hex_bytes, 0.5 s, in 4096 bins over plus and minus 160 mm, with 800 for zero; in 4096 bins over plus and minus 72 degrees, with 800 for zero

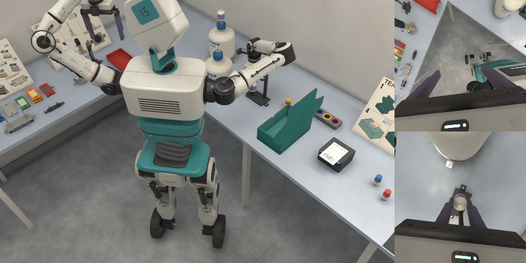R 205 1326 1504, 0 100 0, 59 0 81, 40. L -463 865 1352, 0 100 0, 98 0 -20, 128. Base. Camera 1413, -6 75 66, 100 8 0

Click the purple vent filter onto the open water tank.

A467A637B804805791C2A800800800800800800000800800800
